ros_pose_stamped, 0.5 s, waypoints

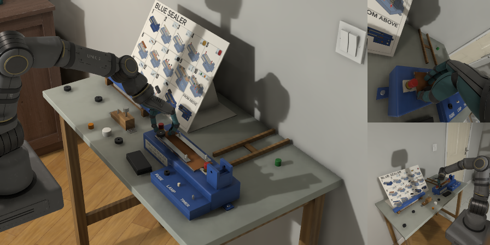R 482 -134 80, 0 0 -100, 72 -70 -1, 27, tips 12 19 105, 17 59 105, 3 59 105. Base. Camera -237 -1373 1018, 45 71 -54, 84 -54 0
pose: {position: {x: 0.4820, y: -0.1343, z: 0.0804}, orientation: {x: -0.921, y: -0.390, z: 0.001, w: 0.003}}
gripper: {position: 0.0273}
thumb: {thumb_x: 0.0120, thumb_y: 0.0187, thumb_z: 0.1045}
index: {index_x: 0.0173, index_y: 0.0585, index_z: 0.1053}
middle: {middle_x: 0.0034, middle_y: 0.0585, middle_z: 0.1050}
base: {forward: 0.0000, left: 0.0000, turn_left: 0.000}

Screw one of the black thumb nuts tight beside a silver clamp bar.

pose: {position: {x: 0.4689, y: -0.1423, z: 0.0806}, orientation: {x: -0.921, y: -0.390, z: -0.001, w: -0.001}}
gripper: {position: 0.0254}
thumb: {thumb_x: 0.0129, thumb_y: 0.0205, thumb_z: 0.1046}
middle: {middle_x: 0.0033, middle_y: 0.0583, middle_z: 0.1050}
base: {forward: -0.0001, left: -0.0001, turn_left: 0.000}
